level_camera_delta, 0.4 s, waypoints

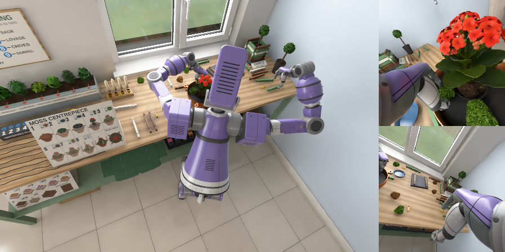R 614 815 866, 0 100 0, -5 0 100, 43, tips 15 7 125, 15 86 125, 7 43 75, -10 40 66. L 181 1030 1018, 3 97 -24, -99 0 -10, 21, tips 16 -22 124, 15 -71 125, 6 -44 66, -10 -41 59. Base. Camera 1947, 8 84 53, 100 -9 0

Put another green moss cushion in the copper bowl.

R500500500500500500501t500500500i500501500r500500500 L500500500500500500501t500501500i500499500m500500500r500500500 B500500500
